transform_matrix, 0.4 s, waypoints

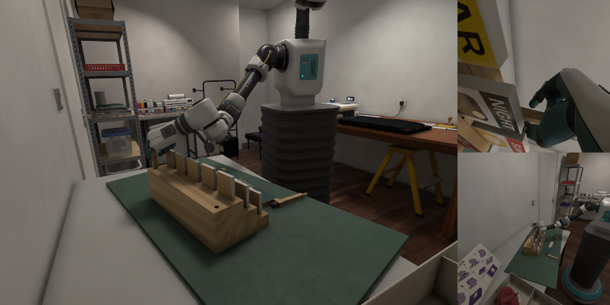R 341 -680 168, -67 -39 -63, 50 -87 1, 13, tips 15 28 124, 16 66 125, 7 45 64, -10 42 58, -21 41 52. Base. Camera 1112 -579 387, -94 18 -29, 19 98 -4
matrix: 0.549 0.500 -0.669 0.341 0.309 -0.866 -0.394 -0.680 -0.777 0.010 -0.630 0.168; gripper: 0.013; thumb: 0.015 0.028 0.124; index: 0.016 0.066 0.125; middle: 0.007 0.045 0.064; ring: -0.010 0.042 0.058; little: -0.021 0.041 0.052
base: 0.000 0.000 0.000

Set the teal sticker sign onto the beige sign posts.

matrix: 0.536 0.501 -0.680 0.368 0.301 -0.866 -0.400 -0.663 -0.789 0.010 -0.615 0.213; gripper: 0.018; thumb: 0.016 0.025 0.124; index: 0.015 0.069 0.125; middle: 0.006 0.045 0.073; ring: -0.010 0.040 0.066; little: -0.022 0.039 0.059
